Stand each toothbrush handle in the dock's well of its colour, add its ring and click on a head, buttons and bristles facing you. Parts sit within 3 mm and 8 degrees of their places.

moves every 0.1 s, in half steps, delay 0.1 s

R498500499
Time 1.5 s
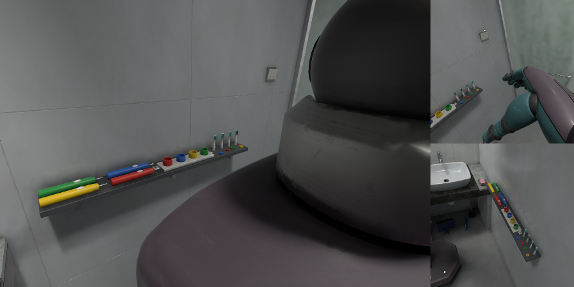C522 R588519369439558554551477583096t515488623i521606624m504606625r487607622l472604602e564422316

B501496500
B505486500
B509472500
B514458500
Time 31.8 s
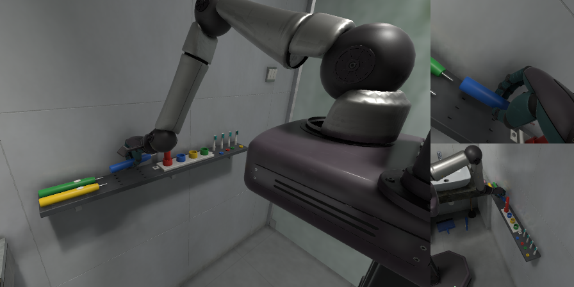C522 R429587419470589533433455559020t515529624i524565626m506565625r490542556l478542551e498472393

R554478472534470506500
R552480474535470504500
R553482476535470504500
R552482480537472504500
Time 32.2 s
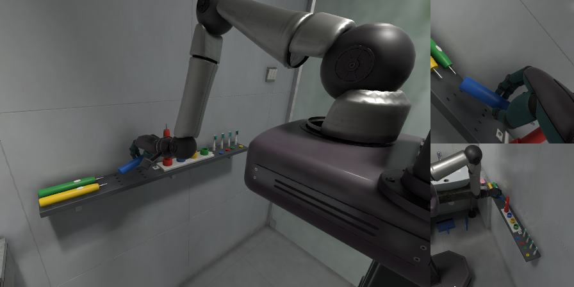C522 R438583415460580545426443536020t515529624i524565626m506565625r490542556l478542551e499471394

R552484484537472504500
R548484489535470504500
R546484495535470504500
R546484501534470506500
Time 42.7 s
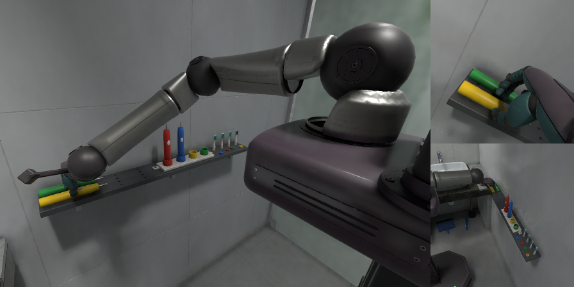C522 R396596382471594521439466572024t515529624i524567625m506569625r490540565l479539559e493509393

R499518504
hold
Rt500499500
hold
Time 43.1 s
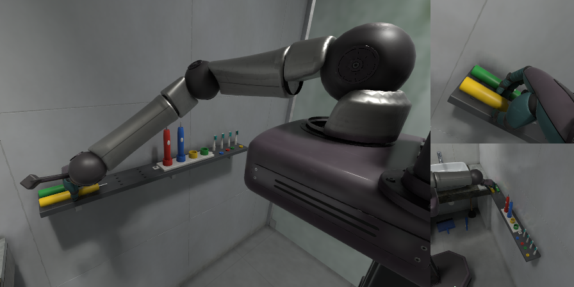C522 R395598383471594521439466572028t515526624i523569625m506569625r490540566l479539560e492511392

hold
Rt500503501i500496501m500495500
hold
Rt500504500i500495500m500499500
Rt500501499i500497499m500498499
Rt501509498i499493498m500494498r500500499l500500499
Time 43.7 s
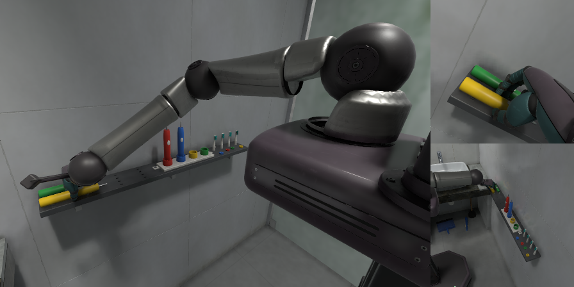C522 R395598383471594521439466572024t515528625i524567626m506567626r490540566l479539560e492511392

Rt502518495i499489497m499489496r500500497l500500497
Rt503524492i498486496m499487495l501500497
Rr500500497
Rr500500497l501501498
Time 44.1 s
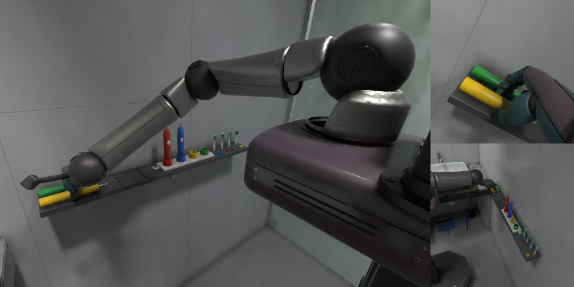C522 R395599383471593521439465572021t515530624i524566626m506566625r490540563l479539557e492511392

Rt502523492l500500498
Rr500500497l500500498
Rl500500498
Rr500501497l500501498
hold
R504490499l500501498
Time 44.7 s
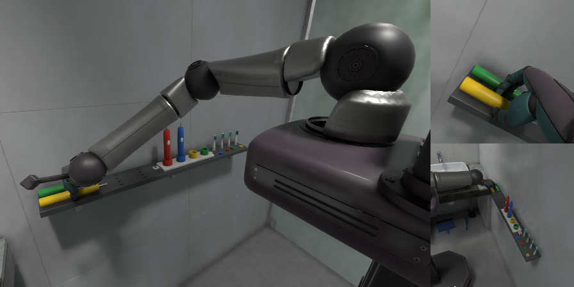C522 R395599383471593521439465572021t515530624i523566626m506566625r490541558l479540553e492511392

R508472496e504488508
R515452495502498501500r500501499e509474516
R524438498506496500500e514464522
R540442508513492498500e524456529
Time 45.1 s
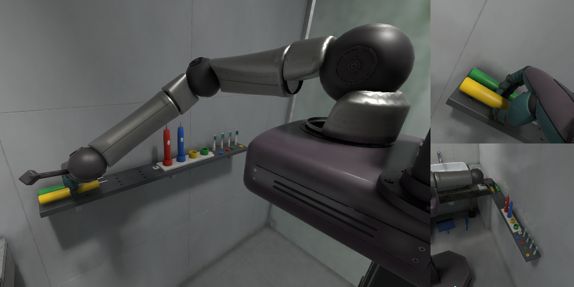C522 R396594382471593521439465571021t515530624i523565626m506566625r490541557l478541552e493509393

R558452522522486499500r499501499l500501499
R574464537530480498500
R585472547535476497500
R590476551537474496500e551452541
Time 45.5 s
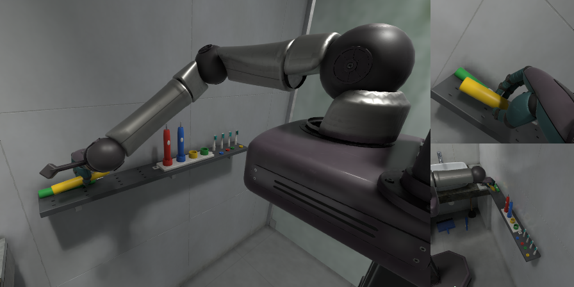C522 R406586386470590531433457560021t515530624i523565626m506566625r490542556l478542551e498501399

R594476552539472497500e556454541
R595476550539472497500e555454536
R595474548539472497500e555452532
R594476546540474495500
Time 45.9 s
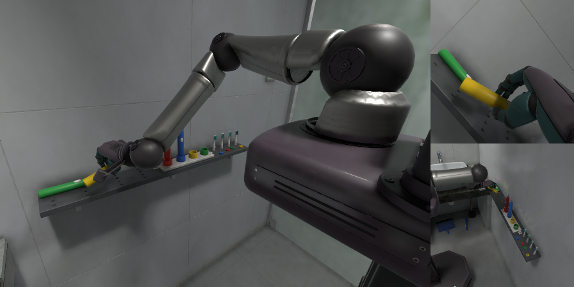C522 R421582396465582546424447537021t515530624i523565626m506566625r490542556l478542551e508493406

R592478545540474495500
R592476545539474497500
R593476543537474496500e551458518
R594474541537474496500
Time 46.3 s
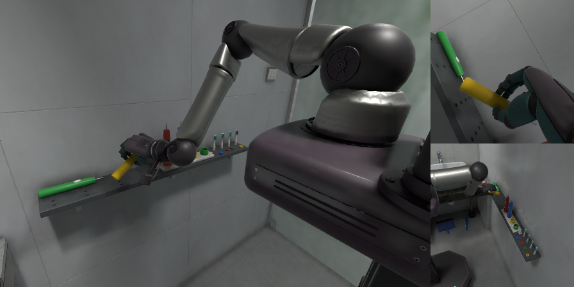C522 R437577404459570558418443510021t515530624i523565626m506566625r490542556l478542551e516484410

R592476539537472496500
R590474540539472497500
R590476540539472497500
R587478543539474497500
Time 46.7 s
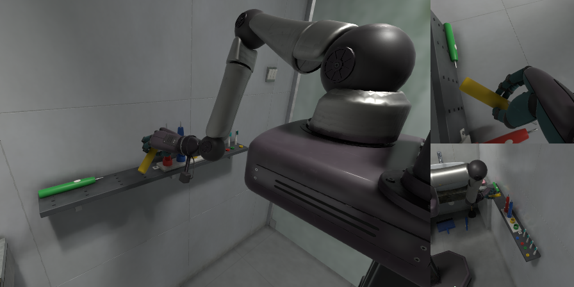C522 R452573411450557565417446484021t515530624i523565626m506566625r490542556l478542551e524477412

R582480546539474497500
R575484552539474497500e536480506
R568488560539472497500
R564494567540472495500
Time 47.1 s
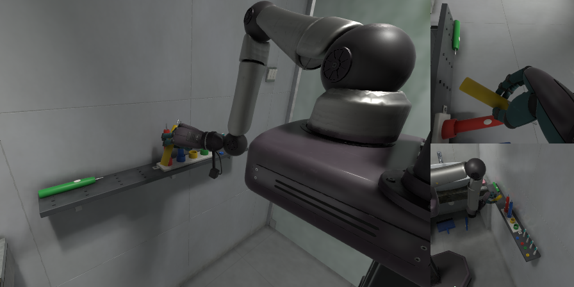C522 R466569420440542568421455459021t515530624i523565626m506566625r490542556l478542551e531472413

R557498573540472495500
R551502579539474497500
R544506585539474497500
R538510592537474496500
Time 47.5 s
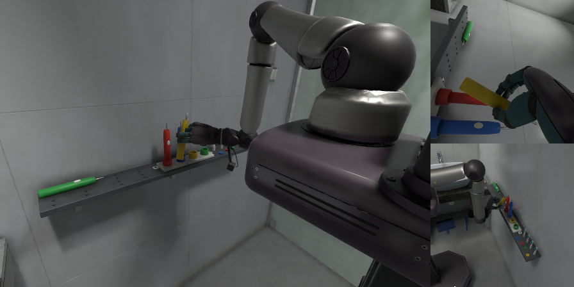C522 R475568432430528566429469437021t515530624i523565626m506566625r490542556l478542551e535471414

R532512596537474496500
R527514598537474496500
R523516599537476496500
R518516589533478497500
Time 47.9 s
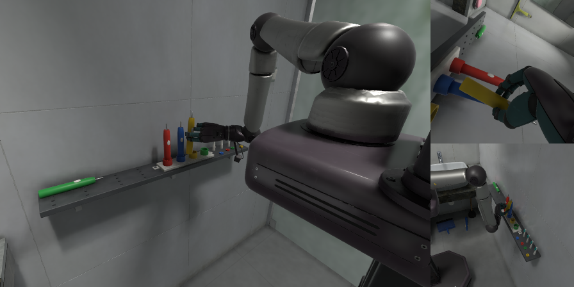C522 R480570449420515558440487421021t515530624i523565626m506566625r490542556l478542551e536477416

R512512568524484498500
R508508543515490499500
R504502518
hold
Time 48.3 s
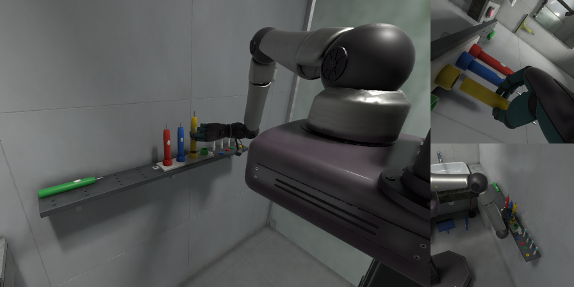C522 R482572461415509552448499415021t515530624i523565626m506566625r490542556l478542551e537486418

hold
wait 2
R499498497
R498498495
hold
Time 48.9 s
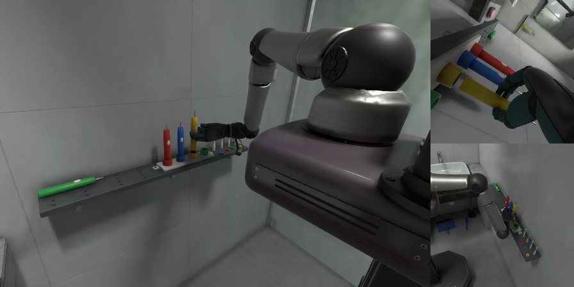C522 R482572461415509552448499415021t515530624i523565626m506566625r490542556l478542551e538486418

hold
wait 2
R501504498501500498500
R501512498
R501522498
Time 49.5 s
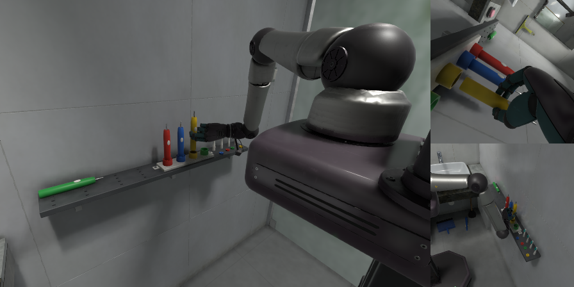C522 R482572461415509552448500415021t515530624i523565626m506566625r490542556l478542551e537486418

R501530498
R501532498
R501532496
R501524498
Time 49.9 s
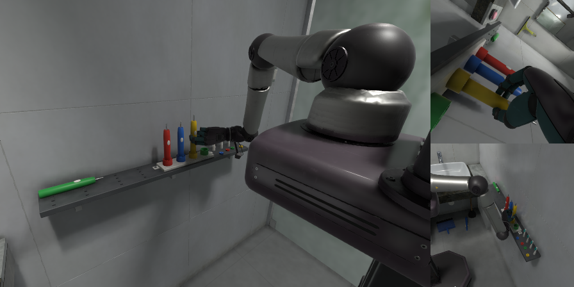C522 R482577460415509552448500415021t515530624i523565626m506566625r490542556l478542551e537490418

R501518496
R501508498
hold
hold
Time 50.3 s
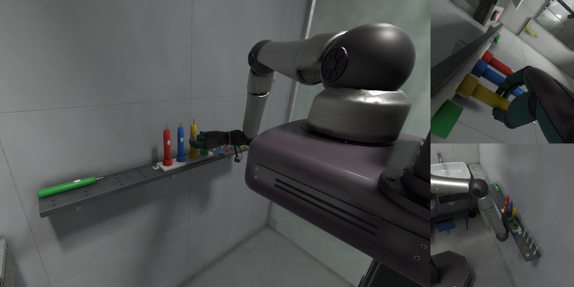C522 R482581460415509552448500415021t515530624i523565626m506566625r490542556l478542551e537494418

Rt501523492m500489496r500501500
hold
Rt501518494i499490497m500491497
Rt501506499i500497499m500497499
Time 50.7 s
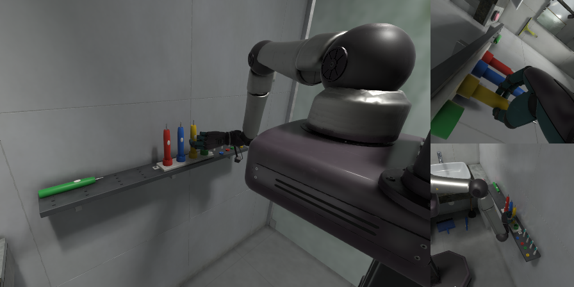C522 R482581460415509552448500415021t514530624i523565626m506566626r490543556l478542551e537494419

R501496498t500499500i500501500m499501500r500499500
Rt500497500i500503500m499503500
R503494497t500496500i499505500m500505500
R514494484t500495500i500504500r500500503l501498504
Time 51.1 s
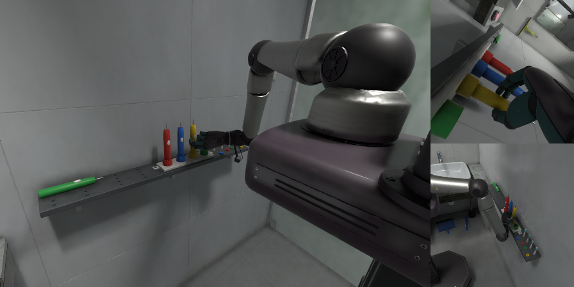C522 R482581460415509552448500415026t514527624i524568626m506568626r490542556l478542551e537494418

R530494470m500502500r500499504l500499503
R537496456498502499500t501498500r500498507l501498506
R534496451496504501500l500499503
R512498447489508502500i500499500r500499504l500500503
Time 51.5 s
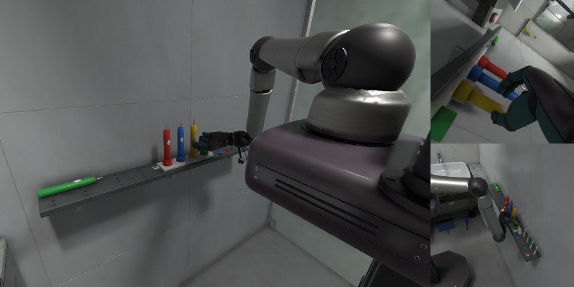C522 R486580456416510553447500415033t515523624i524571626m506571626r490540562l478540556e538491419

R487500447482512504500r500500502l500500502
R456500444473518503500r500500502e491486497
R435502439469524504500
R423502437465528505500l501500501
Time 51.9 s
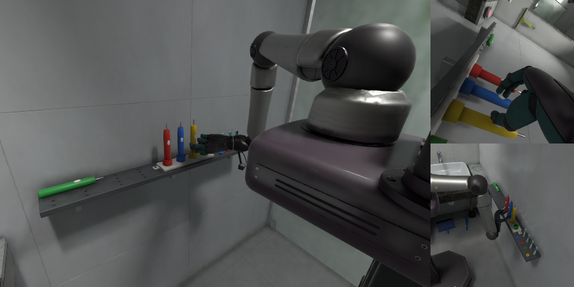C522 R483581447420514558440489421033t515523624i524570626m506571626r490540565l478540558e538488418

R419504436462528506500
R420504438462528506500
R419504440462528506500
R419502442463528504500
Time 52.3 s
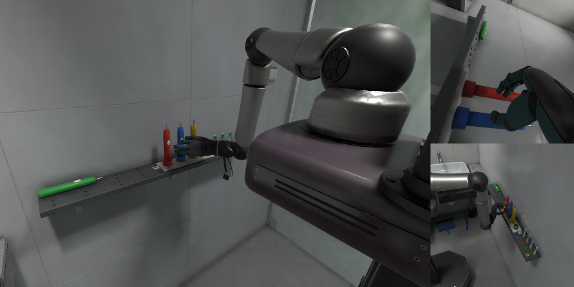C522 R469582437430526567429471437033t515523624i524570626m506571626r490540566l479540559e534486417

R419502442463528504500
R418502444463528504500
R420502444462528506500
R419500446462528506500
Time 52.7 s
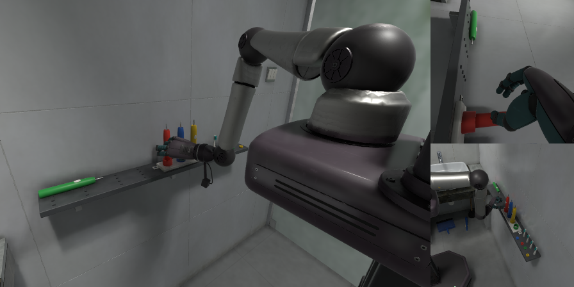C522 R455583428441540570420456458033t515523624i524570626m506571626r490540566l479540559e529487415

R419500446462528506500e471520492
R417500448463528504500e466526488
R419502448463530504500e466528488
R418502450464530506500
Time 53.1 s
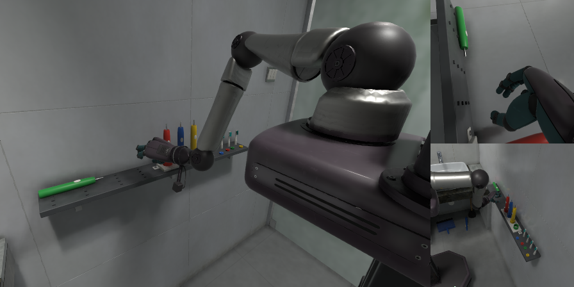C522 R441584419452554569417447483033t515523624i524570626m506571626r490540566l479540559e523490414

R418500450464528506500
R418500450462528506500
R418500450462528506500
R418502450462528506500e452536473
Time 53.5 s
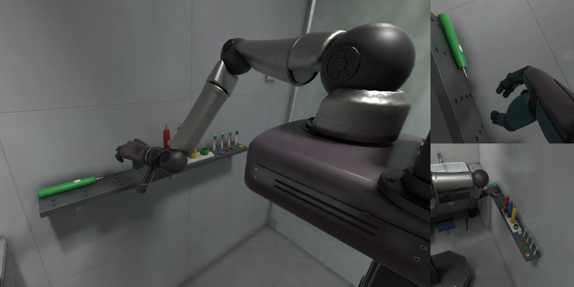C522 R426585410461568563418444510033t515523624i524570626m506571626r490540566l479540559e516495411

R417502452463528504500e453536471
R417502452463528504500e449536465
R417500454463528504500e444534459
R417502452462530506500e444538455
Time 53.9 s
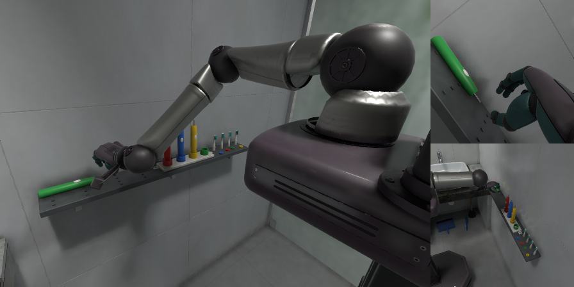C522 R412587401469580552424447537033t515523624i524570626m506571626r490540566l479540559e507501406

R417502454464530506500e445538451
R420502455464528506500e450538451
R423502458466526505500e449534446
R440500466473520505500e462528457
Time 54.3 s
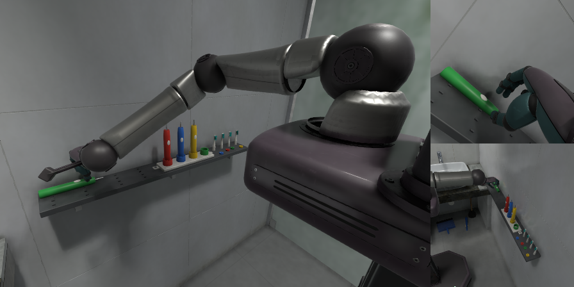C522 R397588393474589538434455560033t515523624i524570626m506571626r490540566l479540559e497507398

R456500474480514503500
R477498488489508502500
hold
hold
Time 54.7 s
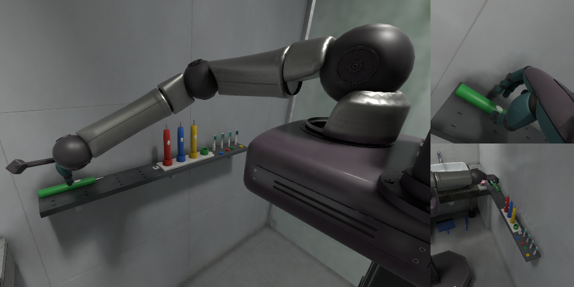C522 R389588389476592529440462571033t515523624i524570626m506571626r490540566l479540559e492511391

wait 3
R504498499
R506498502
hold
hold
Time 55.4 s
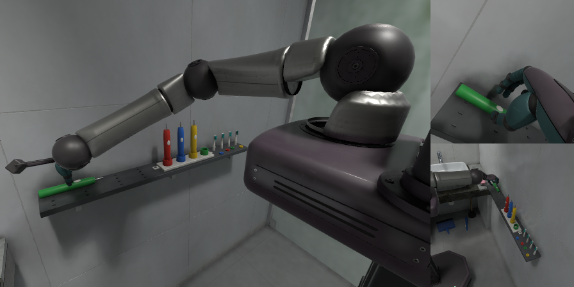C522 R389588389476592529440462571033t515523624i524570626m506571626r490540566l479540559e492511391

hold
R501514504t500501500i500498500m500499500
R497530509t500506499i500496499m500497499r500500499
R493542513t500501500i500499500m500499500r500500501
R492542512t500501500m500499500
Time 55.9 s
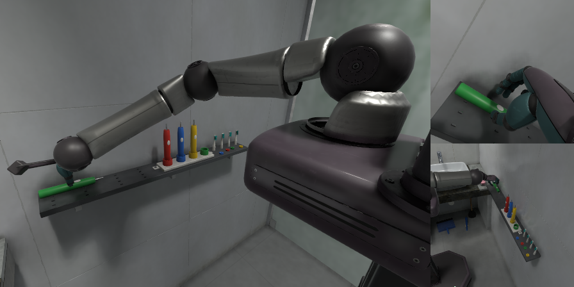C522 R389591390476593529441462571030t515524624i524568625m506570625r490540566l479540559e491512391

R492536510
R494530511
R497516508
R501508503
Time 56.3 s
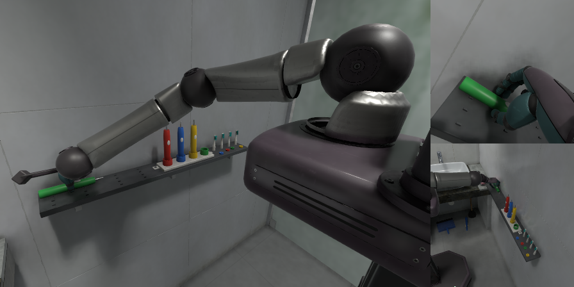C522 R387597392476593529441462571028t515525624i524568626m506569625r490540566l479540559e490516388

hold
Rt500499501
Rt500498501
Rt500503501i500494500m500495500
Rt500504500
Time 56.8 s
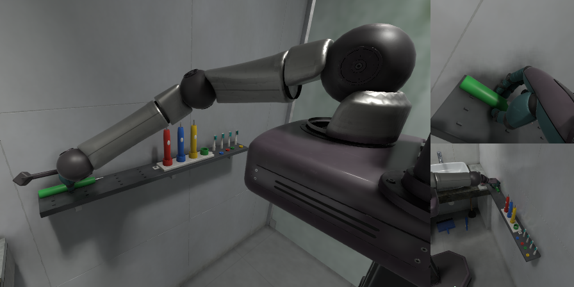C522 R387598392476593529440462571027t515527624i524568626m506569625r490540566l479540559e490517388

Rt500505500i500498500m500495500
Rt500505499i499496499m500498499r500500499
Rt501514496i499491497m500494497r500500498l500500499
Rt502522492i498487496m500489495r500500497l500500497
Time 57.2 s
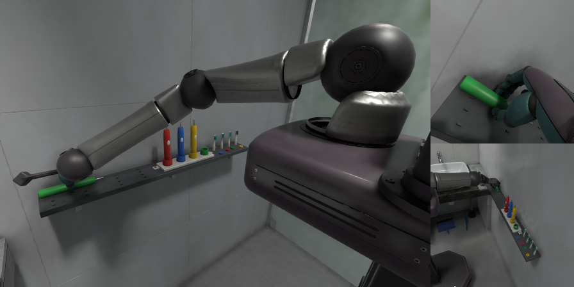C522 R387598392475592529441462571022t515529625i524566626m506566626r490540566l479540559e490517388

Rt502524491i498486495m500488495r500500497
Rr500500497l501500498
Rr500500497l501501498
Rr500500497l501501498
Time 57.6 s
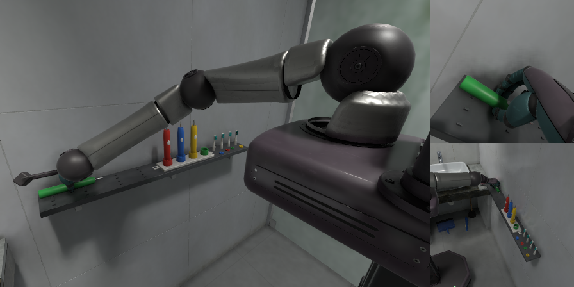C522 R387598392475592529441462571020t515530624i524565625m506566625r490540562l479540556e490517388

hold
Rr500501497l500500498
R503498499
R505490498r500501497l500500498
R508478496
R511460493
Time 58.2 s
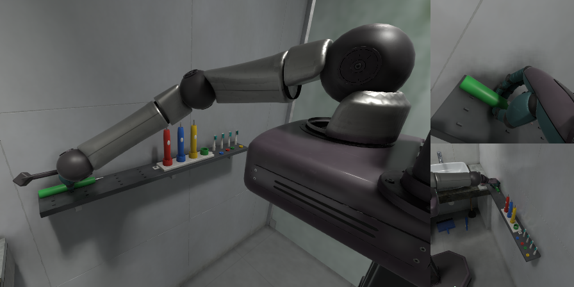C522 R387598392476592529441462571020t515530624i524565625m506566625r490541558l479541553e490517388

R513446492502500501500t503523492r500501499l500501499e509474518
R525446496506496500500
R540454506513492498500
R562466515522484497500r499502499
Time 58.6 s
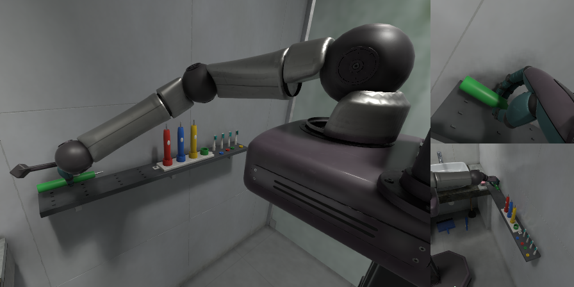C522 R389591391475592530440461570020t515530624i524565625m506565625r490541556l478541551e491512391

R580474526530480498500
R593480530535476497500e550462551
R597482532537474496500e556466551
R598482534537474496500e556464547
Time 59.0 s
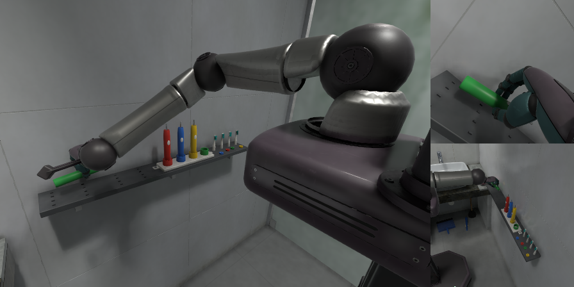C522 R401586395473587542433452556020t515530624i524565625m507565625r490543556l478542551e498505399

R598482534537474496500e549456541
R598482534537474496500e548456534
R597482536538474494500e550456532
R595484537538474494500
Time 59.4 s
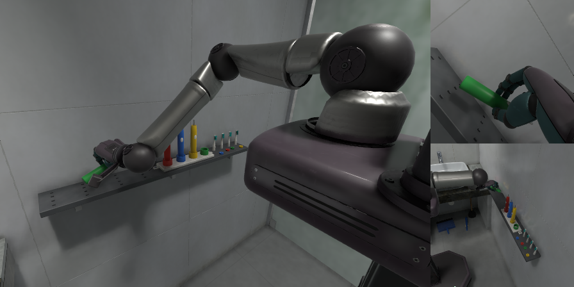C522 R417583401467576556424443533020t515530624i524565625m507565625r490543556l478542551e508498406

R594484539537474496500
R592484539537474496500
R592484539537474496500
R592484541539474497500e545466518
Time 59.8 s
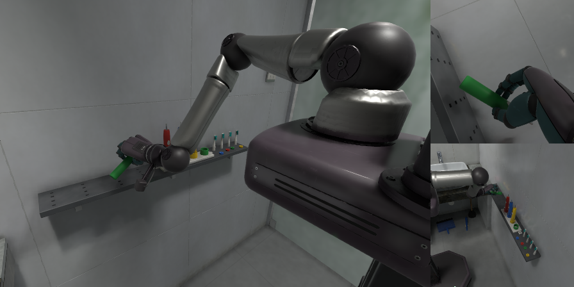C522 R433579408459563566419441507020t515530624i524565625m507565625r490543556l478542551e516491411

R589486542539474497500e543472515
R589486544537474496500e542474513
R586486545537474496500
R585486547537474496500
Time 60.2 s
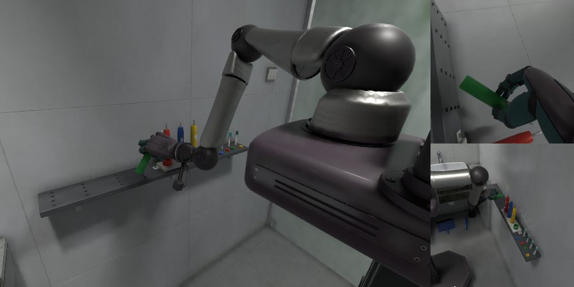C522 R448576415450548572419445480020t516530624i524565625m507565625r490543556l478542551e524485413

R585488547539474497500
R585488549539474497500
R583488548539476497500
R581486552537476496500
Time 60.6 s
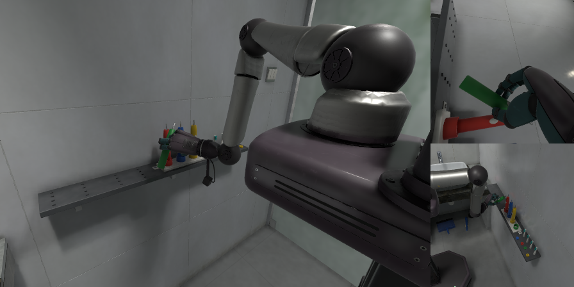C522 R462574424439533572423454456020t516530624i524565625m507565625r490543556l478542551e529481415

R580488556538474494500
R579490564538474494500
R577492569537474496500
R576492580537474496500
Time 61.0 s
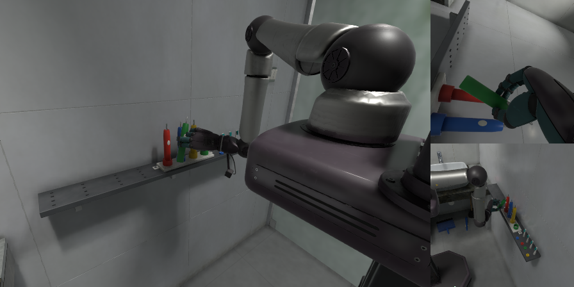C522 R476571433429519568430469435020t516530624i524565625m507565625r490543556l478542551e534479416

R575494588537474496500
R568498602535476495500
R558504612533480497500
R540508616526484498500
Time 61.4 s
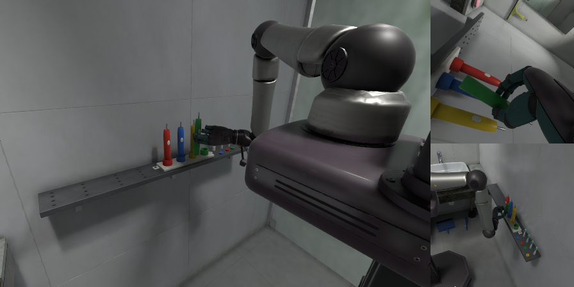C522 R488570448419506558441487420020t516530624i524565625m507565625r490543556l478542551e539483417

R527510609520488498500
R515508586
R508506562507498498500
R503502533
